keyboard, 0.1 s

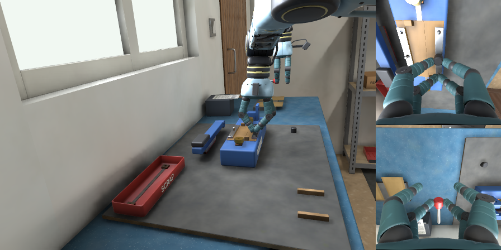R 339 172 1012, 0 100 0, -35 0 -94, 57, tips 19 -37 131, 19 37 131, -19 16 131, -19 -16 131. L 164 246 708, -9 99 -7, 93 6 -35, 11, tips 18 13 130, 19 -14 130, -19 -5 130, -19 5 130. Base. Camera 336, -3 30 95, 99 10 0

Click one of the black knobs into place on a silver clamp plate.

L> d1 f3 x11
